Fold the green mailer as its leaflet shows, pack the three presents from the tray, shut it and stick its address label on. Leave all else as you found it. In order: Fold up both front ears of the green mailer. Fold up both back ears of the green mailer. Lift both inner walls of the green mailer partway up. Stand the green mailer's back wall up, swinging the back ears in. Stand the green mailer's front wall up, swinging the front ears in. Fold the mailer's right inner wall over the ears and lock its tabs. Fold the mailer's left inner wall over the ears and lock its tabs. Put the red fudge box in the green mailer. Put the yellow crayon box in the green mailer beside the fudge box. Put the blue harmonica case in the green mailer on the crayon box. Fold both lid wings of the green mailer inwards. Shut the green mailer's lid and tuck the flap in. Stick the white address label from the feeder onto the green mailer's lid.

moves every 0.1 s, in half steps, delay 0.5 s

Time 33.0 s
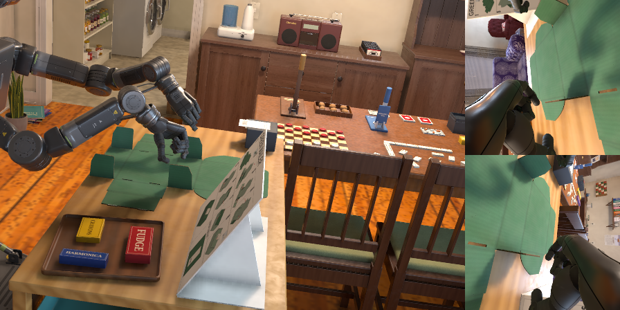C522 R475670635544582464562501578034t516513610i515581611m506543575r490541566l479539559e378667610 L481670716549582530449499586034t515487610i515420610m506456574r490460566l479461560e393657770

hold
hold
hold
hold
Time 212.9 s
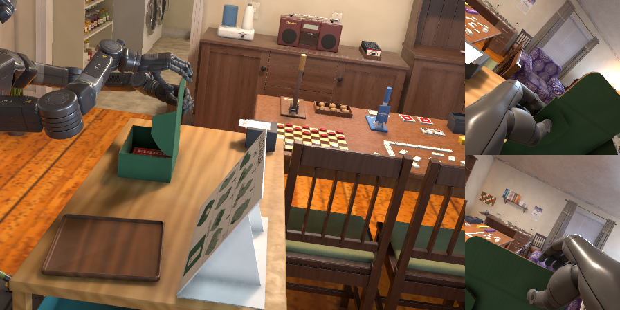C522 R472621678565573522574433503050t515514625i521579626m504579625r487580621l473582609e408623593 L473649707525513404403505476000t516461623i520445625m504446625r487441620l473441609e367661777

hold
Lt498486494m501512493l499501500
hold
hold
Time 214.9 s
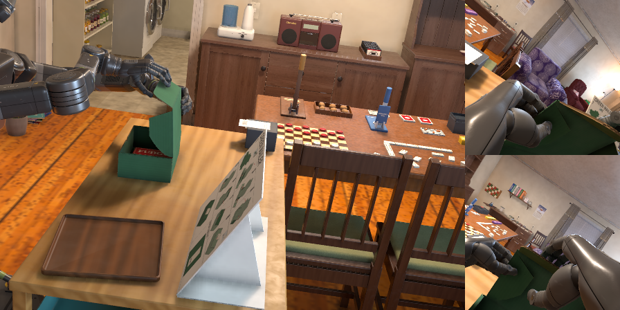C522 R453637696564575515575434508053t515514625i521581625m504582626r487580621l473582609e407619607 L472649707525513404403507476001t515464623i521448624m502447624r487441620l473442609e367662777

R471528499501500498500i500504500m500493499 L474512495516504477500m503512493
R472530497 L474514495516504477500
R472530497501500498500e504536509 L474516495515506475500t498484494m501512493l499499500
R474530497m500497501e504542509 L474516495515506475500
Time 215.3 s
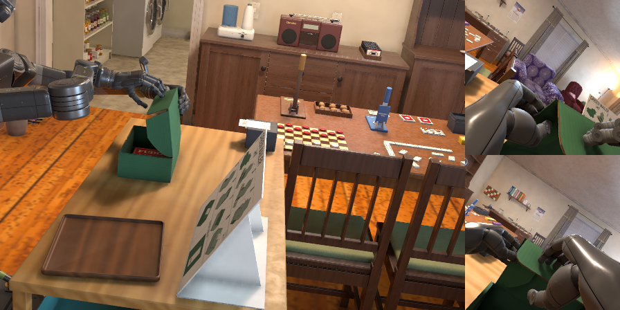C522 R449645696567573515573432507050t515514625i521575625m504582625r487580621l473582609e408624607 L468649707525515404404521479001t516463623i521447624m502446624r487441620l474442609e364667777

R476532498501500498500m500500501e501542511 L474518495516506477500
R478530498m500503501e499544510 L476518496518506478500
R478534498501500498500m500504500e499554510 L476520496516508477500
R480536497501500498500m500504500r500500501e498560508 L478522496516508477500
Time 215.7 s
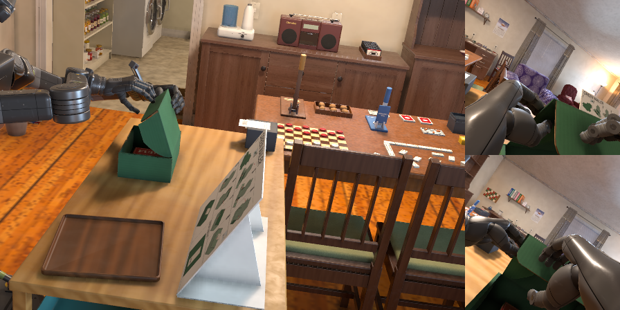C522 R443650696569571515571430507049t515514625i521579625m504576624r488580621l473582609e408628608 L463651707525520405409539485001t516462623i521447624m506446625r487441620l474443609e360675775

R482536497501500498500e496562507 L478522496516508477500
R484536498501500498500e494562507 L480522497516508477500
R484540498501500496500e492562506 L480524497516508477500
R486540498501500496500e489562503 L482524497516510477500t500482493i500508497m502513492
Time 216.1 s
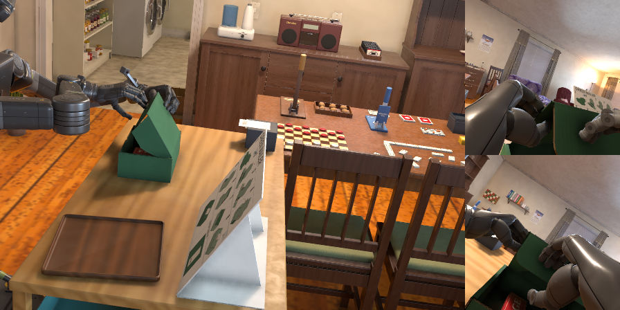C522 R438655696570570516570429507049t515514625i521579625m504576625r488580621l473582609e408634610 L459653707524526407416553493001t515463623i521447624m503446625r487441620l473442609e358680772

R488538499501500496500e487560503 L482524497516510477500
R490538499500500494500m500502501r500503501e485558500 L482524497516510477500
R492538498500500494500e484560500 L484526498516510477500
R494530498501500496500e486548498 L488522499513508483500
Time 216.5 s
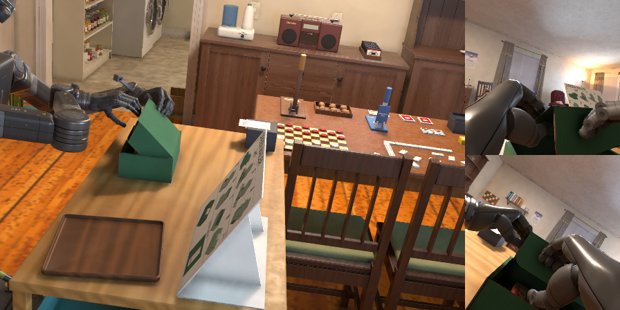C522 R433664696572568516568427507050t515514625i521579625m504579625r488578621l473582609e408649611 L454658707524533408427568505001t514463623i521448623m503446625r487441620l473442609e356688767

R499516498501500498500r499503500e492526498 L492514498506504491500
R502504499m500503501r499503500 L496506499502502499500
Rr499504500
hold
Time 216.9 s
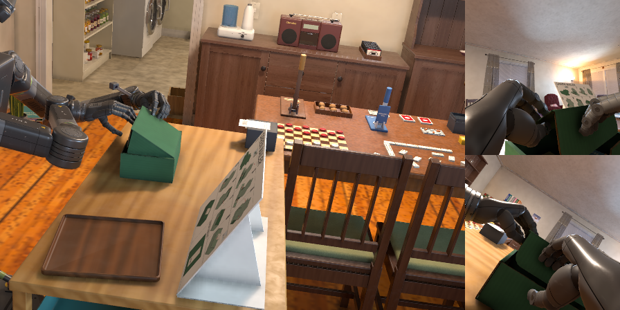C522 R431671696575565516565424507050t515514625i521579625m504578625r488578622l473582609e405661611 L450662706523538411440578518002t513464623i521448623m501446624r487441620l473442609e356692763

Rm500504501r500504500 Lt502481492i499506497m504514491r501501500
R494488498e497506503 L496504499502500501500
R482470497e494514509 L494504498502502499500
R480450497m499504500e495504511
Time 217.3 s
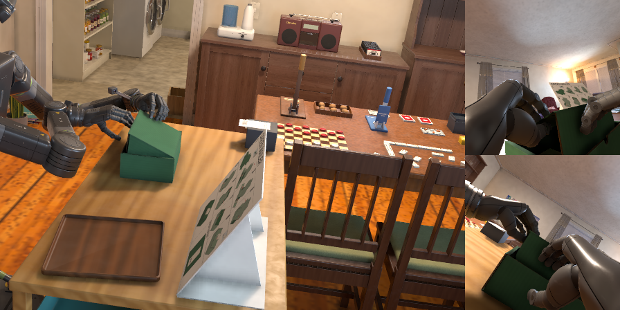C522 R430674696575564516564423506050t515514625i521579625m504578625r487579622l473582609e404664611 L450664706523539411444580521002t513464623i521449623m501446624r487441620l473442609e356694762

R488436497499500502500m500501500r500501500e503486511
R502432494499500504500m500498499r500498500e511462507 L496502499
R513440491500500508500e517448498
R528456487499500512500r500498500e518446486
R541478484497500518500e517454475
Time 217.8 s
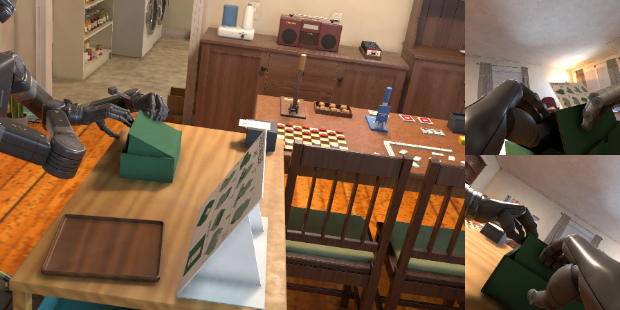C522 R428670695575564516564424506051t515514625i521579625m504581626r487582622l473582609e403666612 L449664706523540411445581522002t514464623i521448623m502446624r488442620l473442609e356694762

R541500486498500516500e513462474
R531518492500500508500e508470479
R518530496e504486486
R505534497e500504494
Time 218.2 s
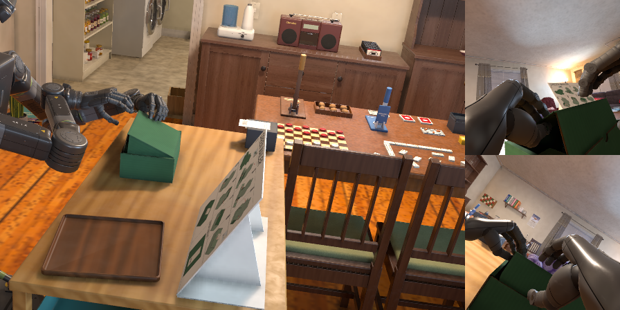C522 R429658694572567516567426507051t515514625i521579625m504580625r487581622l473582609e406657612 L449664706523540411445581522002t514464623i521448623m502446624r488442620l473442609e356694762

R499526498
Lt503481493i499506498m503515492
hold
R496498499
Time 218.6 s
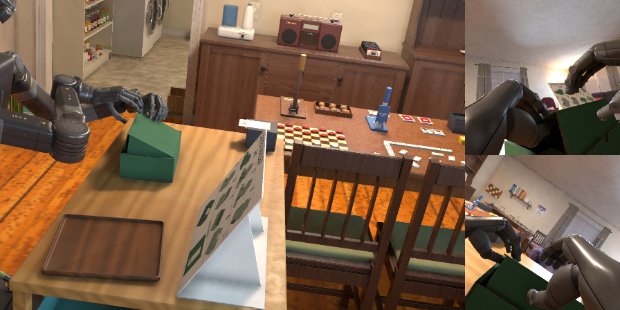C522 R437659692566574514574433508051t515514625i521579625m504580625r487580622l473582609e408651607 L449664706523540411445581522002t514464623i521448623m502446624r488442620l473442609e355694762

Lm501513492
hold
Li500507497m498511493
R497496497 Lt502480492i500505498m496510495
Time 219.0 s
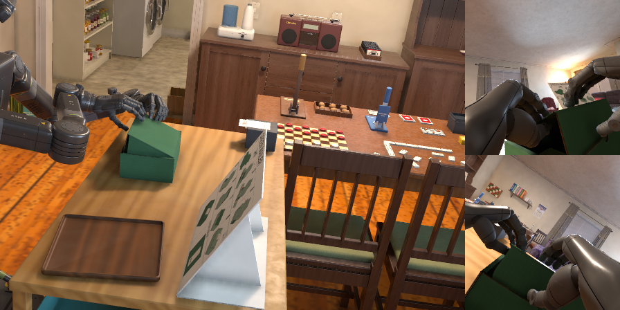C522 R437664692566574515574433508051t515514625i521579625m504580625r487580622l473582609e408652607 L449664707523540411445581522002t514464623i520448623m504446624r488442620l473442609e355694762

hold
Lt504480492m500512493
hold
hold
